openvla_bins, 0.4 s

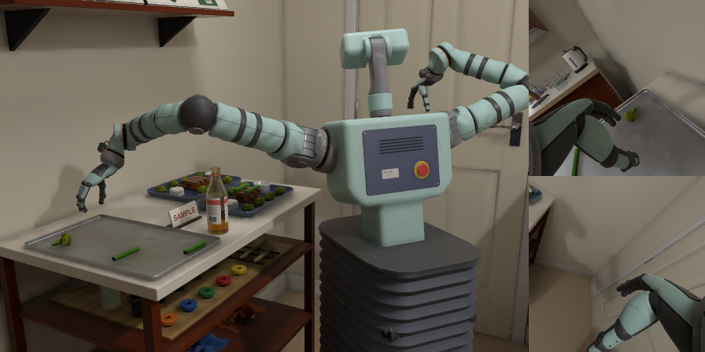R 540 -240 1827, 2 97 25, -35 -22 91, 81, tips 13 -10 103, 18 89 104, 3 90 105. L -464 76 1406, -16 93 34, 44 -24 86, 54, tips 13 -6 104, 20 -73 105, 5 -73 105. Base. Camera 508, -2 -97 -25

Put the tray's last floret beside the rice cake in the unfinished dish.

128 128 128 128 128 128 255 128 128 128 128 128 128 128 128 128 106 149 85 128 104 123 173 128 128 128 128 128 128 128 128 128 128 128 128
